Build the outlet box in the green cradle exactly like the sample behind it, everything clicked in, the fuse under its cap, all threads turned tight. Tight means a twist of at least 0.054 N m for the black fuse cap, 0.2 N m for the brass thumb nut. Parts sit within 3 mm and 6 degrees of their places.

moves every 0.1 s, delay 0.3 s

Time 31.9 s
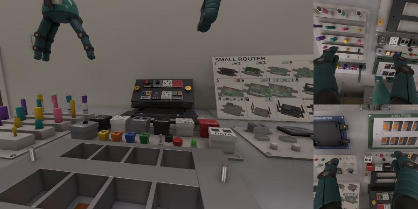C509 R534479290500600500401500511126t500425646i512574647m488574647e607437278 L437481344500600499599500490126t500575645i512426647m488426647e392434285

hold
B496497500
B487491500
B475483500
B466476500
B463473500
B465474500
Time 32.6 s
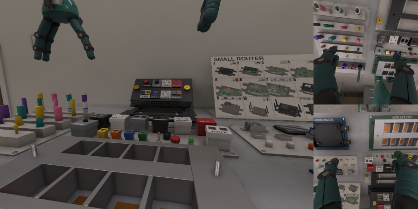C509 R534480290500600500401500511126t500425646i512574647m488574647e606436278 L437481344500600499599500490126t500575645i512426647m488426647e392434286

B471479500
B482487500
hold
hold
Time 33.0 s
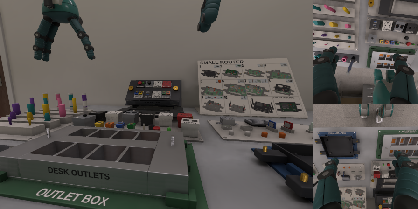C509 R534479290500600501401500511126t500425646i512574647m488574647e606437278 L437481344500600499599500490126t500575645i512426647m488426647e392435286

R510501508t500501500i500499500m500499500 L504504509500489500500t500498500i500502500m500502500 B500500500
R525500508t500510500i500490500m500490500 L512503511500478500500t500490500i500510500m500510500
R539499509t500512500i500488500m500488500 L518502510500472500500t500488500i500512500m500512500
R545500514t500511499i500489499m500489499 L517504513500470500500t500489500i500511500m500511500
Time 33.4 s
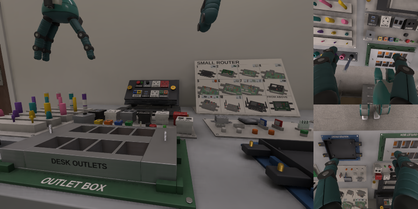C509 R536480291500600500401500511126t500425646i512573647m488573647e609437276 L438482345500600499600500497126t500575646i512426647m488426647e394434285

R547501518t500508499i500490499m500490499 L515506517499469500500t500492500i500511500m500511500
R546500516t500506500i500489500m500489500e523507472 L515505516500469500500t500494500i500511500m500511500e520495512
R538500512t500506500i500488500m500488500 L517505514500469500500t500495500i500511500m500511500
R527499508t500506500i500488500m500488500 L517507514500469500500t500494500i500511500m500511500
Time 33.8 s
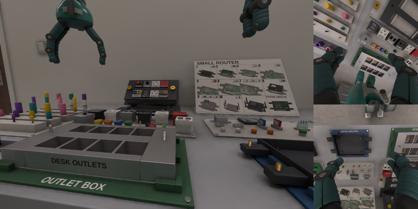C509 R555479297500600500401500511103t500439645i512559647m488559647e620442266 L445483351500600499591501540103t500561646i512441647m488441647e401434292

R513500505t500507500i500488500m500488500 L515512515500469500500t500493500i500511500m500511500
Rt500508500i500488500m500488500 L515515515500470500500t500492500i500511500m500511500
R500500500t500509500i500488500m500488500 L515519514500471500500t500492500i500511500m500511500
Rt500509500i500488500m500488500 L514524512500473500500t500491500i500505500m500505500
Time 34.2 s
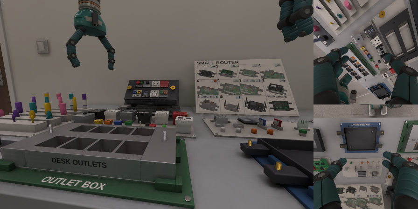C509 R567479301499600500401499511084t500445646i512547646m488547646e625443260 L451486357500600498567501574085t500555646i512453647m488453647e407433296

Rt500509500i500488500m500488500 L511527510500478500500t500491500i500505500m500505500
Rt500509500i500489500m500489500 L509529508500483500500t500491500e510507507
Rt500511500i500495500m500495500 L507530506501488500500t500495500i500501500m500501500
Rt500512500i500496500m500496500 L505530505501491500500t500489498i500511498m500511498
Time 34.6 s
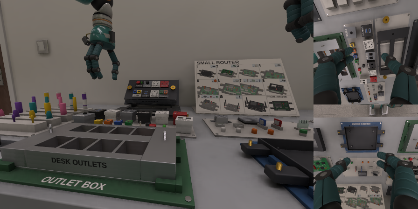C509 R567479301500600500401500511060t500456646i512533647m488533647e625444260 L457495362500600498530502595065t500545646i512463647m488463647e415436301

Rt500512500 L503531503500494500500t500497500i500501500m500501500
Rt500505499i500495499m500495499 L501530501500497500500t500488498i500508499m500508499
Rt500519494i500484495m500484495 L500526500t500501500i500496500m500496500
Rt500505499i500497499m500497499 L500521500t500502500i500497500m500497500
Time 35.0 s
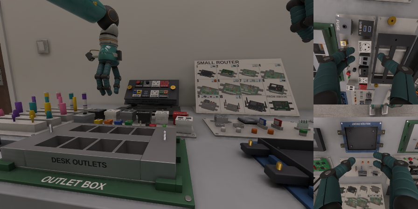C509 R567479301500600500401500511039t500468646i512525647m488525647e626444260 L460508365500600498513502599049t500535645i512469646m488469646e418440304

Rt500517495i500490497m500490497 L500512500
Rt500494503i500508503m500508503 L500506500
hold
hold
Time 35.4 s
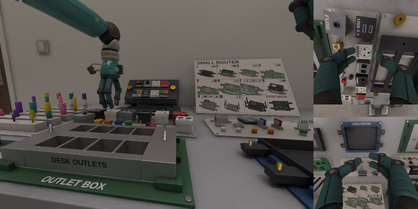C509 R567479301500600500401500511018t500481643i512516644m488516644e626444260 L460519365500600498511502599049t500534645i512468646m488468646e418445306

hold
Ri500502500m500502500
L500500500
hold
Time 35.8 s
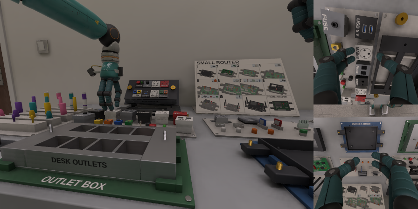C509 R567479301500600500401500511030t500476646i512523647m488523647e626444260 L460520365500600498512502599051t500535645i512467646m488467646e418445306

hold
L500501498
L501503496
L501506497
L500508499
L499509499
L500507500
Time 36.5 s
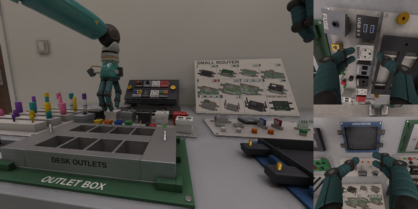C509 R567479301500600500401500511030t500476646i512523647m488523647e626444260 L461520364500600498512502599051t500535645i512467646m488467646e418445306

L500504500
hold
hold
Lt500496500i500504500m500504500
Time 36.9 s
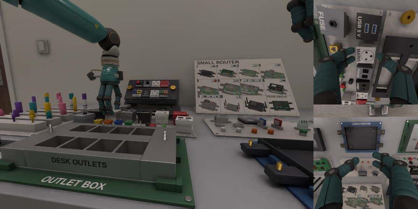C509 R567479301500600500401500511030t500476646i512523647m488523647e626444260 L460524364500600499512501599051t500535645i512467646m488467646e417447306

Lt500495500i500505500m500505500
hold
Lt500495500i500505500m500505500
Lt500496499i500503499m500503499
Lt500489497i500507498m500507498
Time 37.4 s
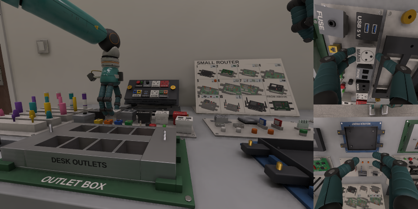C509 R567479301500600500401500511030t500476646i512523647m488523647e626444260 L460524364500600498512502599043t500531645i512471646m488471646e417447306

Lt500483495i500512497m500512497
Lt500483495i500512497m500512497
L500498500t500483495i500514497m500513497
L500488500m500514497
L501477498
L504468490
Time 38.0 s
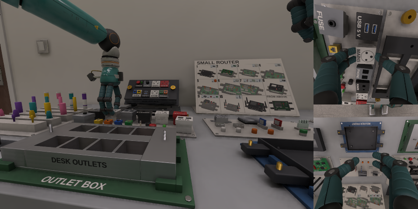C509 R567479301500600500401500511030t500476646i512523647m488523647e626444260 L460524364500600498512502599040t500528645i512472646m488472646e417447306

L509467479
L515478467e492478488
L519493458500501500500
L521500454
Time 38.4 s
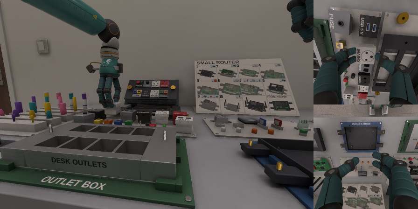C509 R567479301500600500401500511030t500476646i512523647m488523647e626444260 L462513361500600499512501599040t500529645i512472646m488472646e415440303

L521501454499501500500
L521500454
L521500454499501500500e501488494
L520500454e504488495
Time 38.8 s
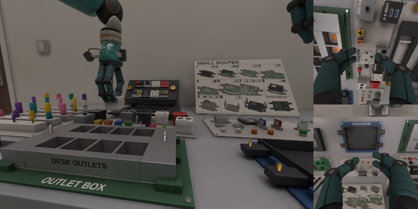C509 R567480301500600500401500511030t500476646i512523647m488523647e626444260 L469510345500600499512501599040t500529645i512472646m488472646e412435300

L519502457499501499500e505491497
L513509471
L506514488
L501511497
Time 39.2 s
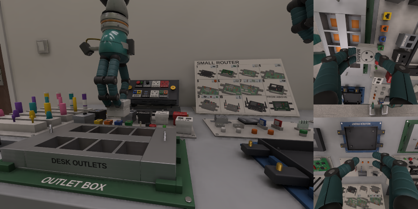C509 R567480301500600500401500511030t500476646i512523647m488523647e626444260 L478510324500600499514501599040t500529645i512472646m488472646e413430297

L500504500
hold
hold
L500500500
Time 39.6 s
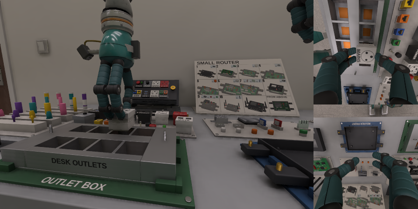C509 R567480301500600500401500511030t500476646i512523647m488523647e626444260 L482515316500600498514502599040t500529645i512472646m488472646e414430298

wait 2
L500503500
L500507500500501500500
L500511500
L500512500
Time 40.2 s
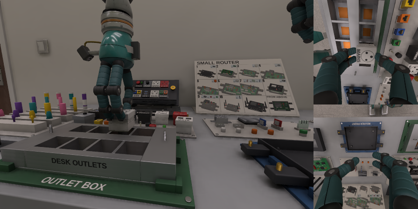C509 R567480301500600500401500511030t500476646i512523647m488523647e626444260 L482515316500600498514502599040t500529645i512472646m488472646e414431298

L500511499
L500510500t500487497i500510498m500510498
L500507500t500496499i500503499m500503499
Lt500501500i500499500m500499500
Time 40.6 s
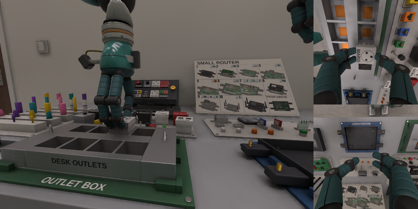C509 R567480301500600500401500511030t500476646i512523647m488523647e626444260 L482519316500600498515502599040t500529645i512472646m488472646e415432299

Lt500502500i500498500m500498500
Lt500503500i500497500m500497500
hold
hold
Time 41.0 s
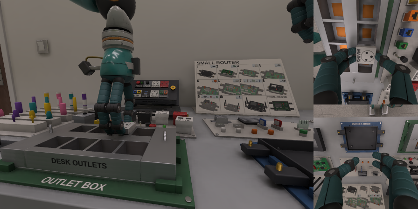C509 R567480301500600500401500511030t500476646i512523647m488523647e626444260 L482522316500600498515502599045t500531645i512470646m488470646e415434300

Lt500501500
L500499500t500501500i500499500m500499500
L500492501503500500500
L501486502506500500500t500501500
L502488509505500500500
L502494515
L502501513
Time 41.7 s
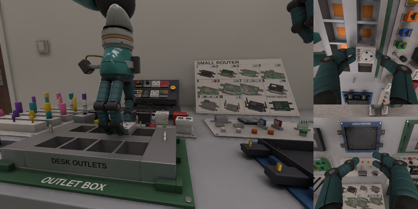C509 R567480301500600500401500511030t500476646i512523647m488523647e626444260 L482519317500600501515499599048t500533645i512468646m488468646e415432299

L501507506e505500502
L500511502
L501512500
L500512500i500499501m500499501
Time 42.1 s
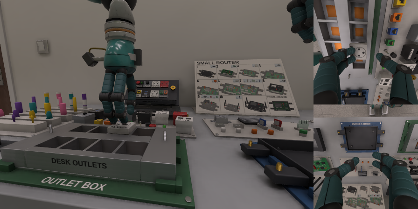C509 R567480301500600500401500511030t500476646i512523647m488523647e626444260 L483518322500600504515496599049t500534645i512468646m488468646e416432299

hold
Lm500497502
R500500501 Li500497503
L500509501m500496503
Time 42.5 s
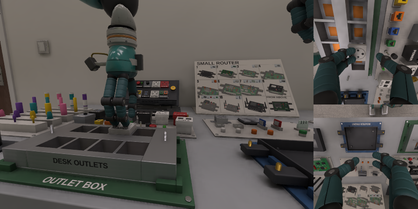C509 R567479301500600500401500511030t500476646i512523647m488523647e626444260 L483519322500600503515497599048t500534645i512469645m488469645e417432300

L500504501i500496503
L500498502t500501501i500495503m500495503
L500490505i500495502m500494502
L502484511501499500500t500501500m500496501
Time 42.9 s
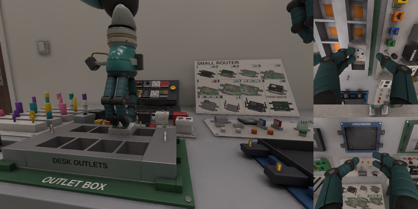C509 R567479301500600500401500511030t500476646i512523647m488523647e626444260 L483519322500600503516497599048t500534645i512468646m488469646e417432300

L506487527500498500500i500501499m500501499
L509496543499498500500
L510501550498498500500
L510501552498498500500i500501499m500501499
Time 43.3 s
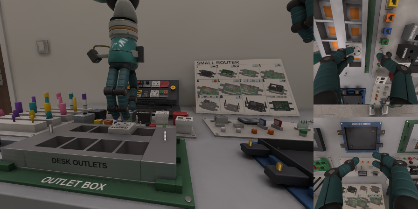C509 R567479301500600500401500511030t500476646i512523647m488523647e626444260 L484514326500600503514497599054t500535646i512464648m488463648e417431299

L509501551498498500500e532514513
L509503547499498500500e533516512
L507509532500498500500
L503515515
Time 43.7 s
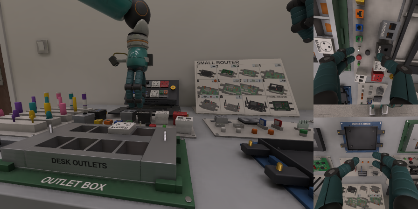C509 R567479301500600500401500511030t500476646i512523647m488523647e626444260 L488514350500600499511501599052t500535645i512466647m488466647e430439307

L500511506
L500504502
L500501500
L500501500500500500500
